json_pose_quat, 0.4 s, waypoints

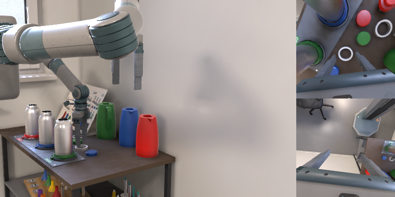R 397 -390 445, 0 0 -100, 0 100 0, 128. L 531 267 44, 0 0 -100, 72 70 0, 81. Base. Camera -243 -1421 626, 57 80 -19, 82 -58 2
{"right": {"position": [0.397, -0.390, 0.445], "rotation": [0.001, 0.001, -1.000, 0.002], "gripper": 0.128}, "left": {"position": [0.531, 0.267, 0.044], "rotation": [0.001, -0.390, -0.921, 0.000], "gripper": 0.081}, "base": [0.000, 0.000, 0.000]}

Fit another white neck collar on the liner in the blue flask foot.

{"right": {"position": [0.398, -0.390, 0.445]}, "left": {"position": [0.531, 0.267, 0.015], "rotation": [0.000, -0.390, -0.921, 0.000]}, "base": [0.000, 0.000, -0.001]}
